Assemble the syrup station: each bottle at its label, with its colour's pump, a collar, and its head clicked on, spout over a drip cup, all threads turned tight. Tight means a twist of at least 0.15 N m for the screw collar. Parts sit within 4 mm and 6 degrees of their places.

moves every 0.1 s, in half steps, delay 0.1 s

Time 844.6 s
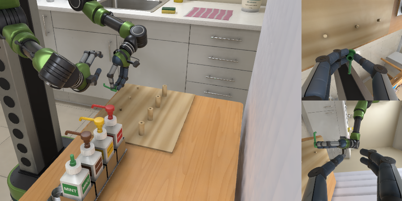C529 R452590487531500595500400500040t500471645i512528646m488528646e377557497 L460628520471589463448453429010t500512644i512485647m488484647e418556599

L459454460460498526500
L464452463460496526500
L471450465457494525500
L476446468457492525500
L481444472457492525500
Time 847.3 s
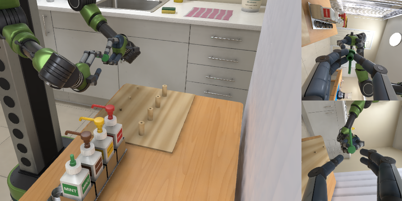C529 R452590487531500595500400500040t500471645i512528646m488528646e377557497 L458589506469500405500400500010t500512644i512485647m488484647e418556599

R506500536497502505500
R508500541497502505500
R509500543
R510500541
R509500537
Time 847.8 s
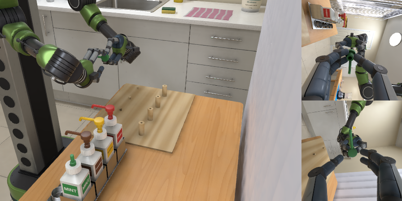C529 R453590493532502595503400501040t500471645i512528646m488528646e375557500 L458589506469500405500400500010t500512644i512485647m488484647e418556599

R509500531
R506500521498500501500
hold
hold
R499498502500500500500
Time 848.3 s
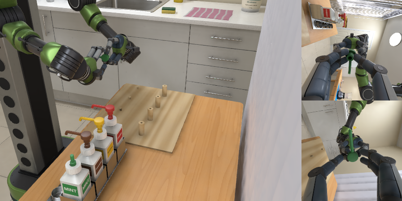C529 R455590499532503595503400502040t500471645i512528646m488528646e373557501 L458589506469500405500400500010t500512644i512485647m488484647e418556599

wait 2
R499500502t500508500i500492500m500492500
Rt500512500i500489500m500488500
Rt500512500i500489500m500488500
R499498502t500503500i500498500m500498500
Rt500508497i500494498m500493498
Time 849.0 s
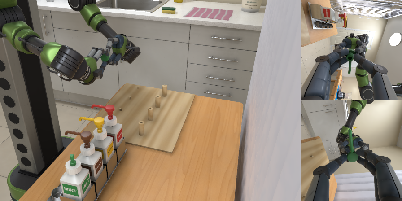C529 R455590499532503595503400502021t500481646i512519646m488519647e373557501 L458589506469500405500400500010t500512644i512484647m488484647e418556599

Rt500515493i500489496m500487495
Rt500520490i500485494m500484493
Rt500518492m500485494
Rt500519492i500485495m500484494
hold
Rt500518492
hold
Lt500494498i500507497m500508497
Lt500501499i500502498m500502498
L499500502t500509501i500496499m500496499
Lt500511501i500494499m500494499
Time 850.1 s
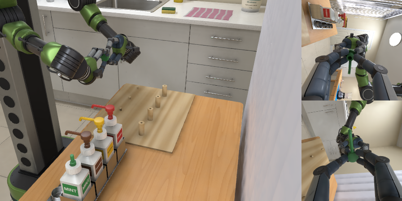C529 R455590499532503595503400502017t500483644i512517646m488518646e373557502 L458589506469500405500400500011t500513644i512484647m488484647e418556599

Lt500511501i500493500m500493500
Lt500506501
L500498508i500498501
L504498520t500500501m500496501
L509500537t500499500m500497501
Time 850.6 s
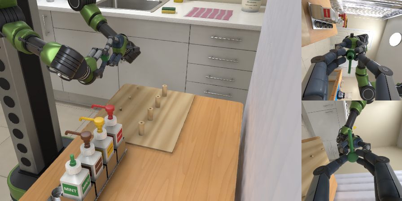C529 R455590499532503595503400502017t500483644i512517646m488518646e373557502 L458589506469500405500400500029t500524646i512478647m488478646e418556599

L514500556502500499500m500500501
L511508559503500497500m500501500
L498518549508502491500
L481532533512504484500
L463548521520506475500
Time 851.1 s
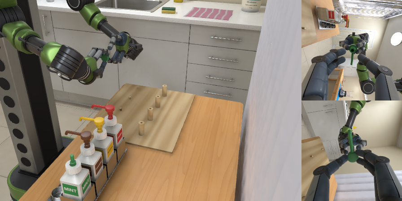C529 R455590499532503595503400502017t500483644i512517646m488518646e373557502 L460591516469503405497400497028t500523646i512478647m488478647e416557602

R496500493 L454562520524506470500
R492498479 L448570522527508465500
R492496467496500499500 L445574527527508465500
R498494457489502499500 L446574530527510463500
R508492448480502496500 L448574534527512463500
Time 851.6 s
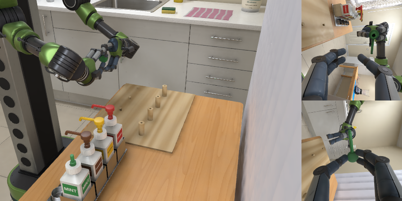C529 R455590496532504595503400503017t500483644i512517646m488518646e374557501 L450604520468526409476405482028t500523646i512478647m488478647e410557605

R520488440469502494500 L451572538527514463500
R528486433462504492500 L452572541527516463500
R535484427456504492500 L455570545527516463500
R535482421453506491500 L454568549527518463500
R534480417452506493500 L457566552527518463500
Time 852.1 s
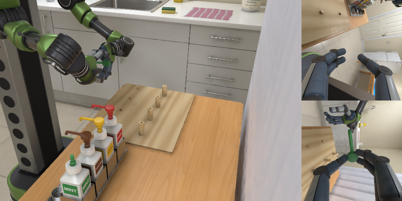C529 R459588483535524591499403525017t500483644i512517646m488518646e378557497 L441620528469550419450419469028t500523646i512478647m488478647e403557608

R533480413453508495500 L458564556525520464500
R530480410453508495500 L461560559525520464500
R528480404451510498500 L462558563523522466500
R525480401452510500500 L465556565523524466500
R521480396452512502500 L466552568524526468500
